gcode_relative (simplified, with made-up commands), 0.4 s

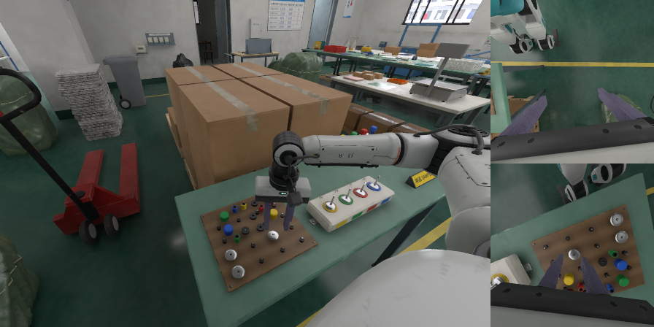R 369 -321 57, 0 0 -100, 62 78 -1, 44. L 418 342 280, 0 0 -100, 0 100 0, 128. Base. Camera 142 -50 528, 66 -46 -59, -58 -82 0

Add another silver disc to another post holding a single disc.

T1 G91 G1 X0.5 Y5.0 Z-3.9 A0.2 B-0.1 C1.6 S43.7
